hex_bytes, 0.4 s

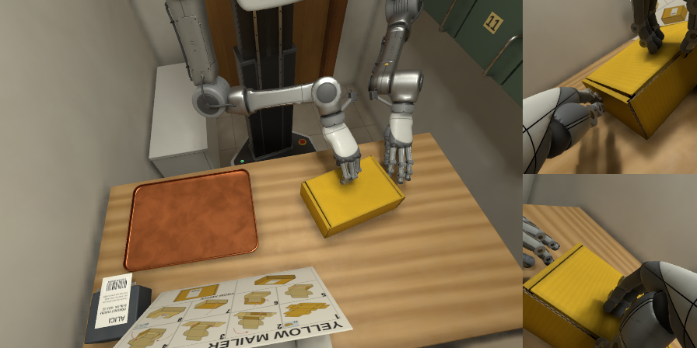R 198 657 417, 4 100 -8, 37 -9 -92, 36, tips 15 30 132, 24 81 134, 6 84 134, -11 92 131. L 348 714 488, -15 98 -13, -1 13 99, 32, tips 30 -104 101, 28 -140 119, 5 -166 110, -19 -156 105. Base. Camera 751, -6 85 52, 100 7 0

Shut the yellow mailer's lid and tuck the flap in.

800800800800800800F208178917D380377F7EC80077C7F18017C58007F77FC8058008008009FA80080080080678C78A800800800800800800800800800
